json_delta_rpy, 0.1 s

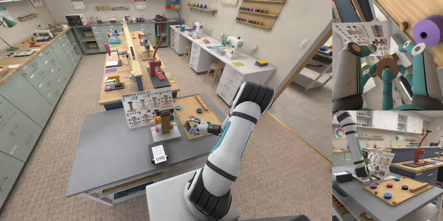R 505 -163 114, 67 65 -35, -73 64 -23, 57, tips 0 -53 147, 50 -17 147, 21 29 148, 13 -17 94, -34 -10 148. Base. Camera 20 162 844, 67 -20 -71, -28 -96 0

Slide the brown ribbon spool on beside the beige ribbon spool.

{"arm": {"position": {"x": 4.3, "y": 0.7, "z": -2.1}, "rotation": {"roll": 0.2, "pitch": -0.3, "yaw": 0.0}, "grip": 0.26}}
